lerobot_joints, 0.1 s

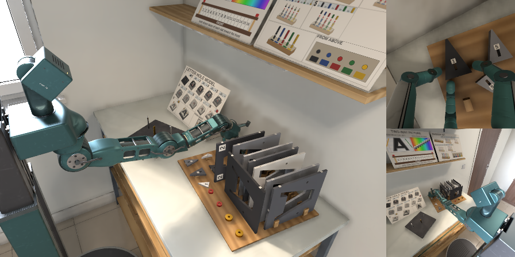R joints 2 70 35 25 -53 133, 808 6 866, 34 -6 -94, -79 -56 -25, 52, tips 0 -29 152, 50 29 152, -14 8 152. Torso joints 486. Base. Camera 45 -846 1713, 43 72 -55, 86 -51 1
{"j1.pos": 2.0, "j2.pos": 69.6, "j3.pos": 34.6, "j4.pos": 25.4, "j5.pos": -53.3, "j6.pos": 133.4, "grip.pos": 35, "thumb_x.pos": 0.0, "thumb_y.pos": -29.1, "thumb_z.pos": 152.4, "index_x.pos": 49.8, "index_y.pos": 28.7, "index_z.pos": 152.4, "middle_x.pos": -13.6, "middle_y.pos": 7.8, "middle_z.pos": 151.5, "t1.pos": 486.5, "forward.pos": 0.0, "left.pos": 0.0, "turn_left.pos": 0.0}

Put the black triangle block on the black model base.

{"j1.pos": 2.0, "j2.pos": 69.7, "j3.pos": 33.8, "j4.pos": 25.5, "j5.pos": -52.9, "j6.pos": 133.1, "grip.pos": 35, "thumb_x.pos": 0.0, "thumb_y.pos": -23.1, "thumb_z.pos": 152.4, "index_x.pos": 44.8, "index_y.pos": 25.7, "index_z.pos": 152.4, "middle_x.pos": -18.7, "middle_y.pos": 10.9, "middle_z.pos": 154.6, "t1.pos": 486.3, "forward.pos": 0.0, "left.pos": 0.0, "turn_left.pos": 0.0}
